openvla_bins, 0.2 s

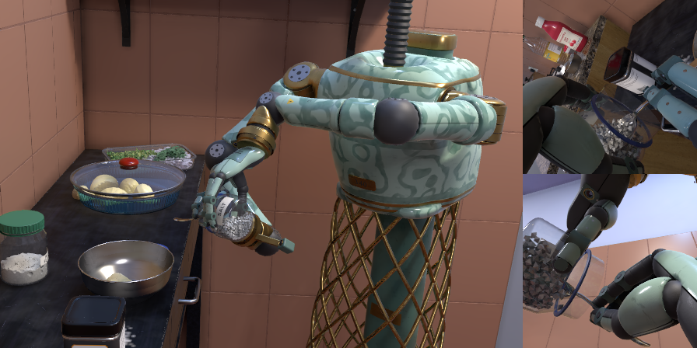R -96 72 1032, -52 23 -82, -25 -96 -10, 0, tips 14 35 104, 18 45 106, 4 46 104. L -52 68 999, 0 100 5, 63 -4 78, 61, tips 13 -9 104, 18 -82 105, 3 -82 105. Camera 559, 6 -95 -31

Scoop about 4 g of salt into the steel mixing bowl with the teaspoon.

128 127 128 125 128 126 0 128 128 128 128 128 128 128 128 128 128 129 128 131 127 133 144 128 128 128 128 128 128 128 128 128
